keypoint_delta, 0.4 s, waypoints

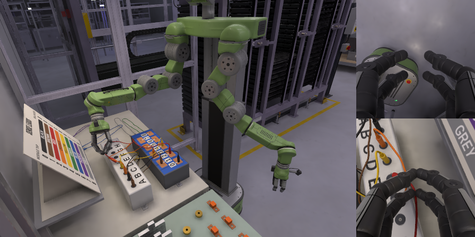R -389 602 795, 19 78 -60, -95 -1 -31, 0, tips 19 -3 148, 18 7 148, -18 6 148, -18 -8 148. L 492 917 821, 1 100 0, -35 0 -94, 24, tips 18 20 146, 18 -20 147, -18 -20 147, -18 20 147. Base. Camera 1586, -3 49 87, 100 6 0

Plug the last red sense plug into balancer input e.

R511517596432481464430481482t500512494i500482491m500482491r500519491 L500500500501500504498500496i500500500m500500500r500500500 B500500500
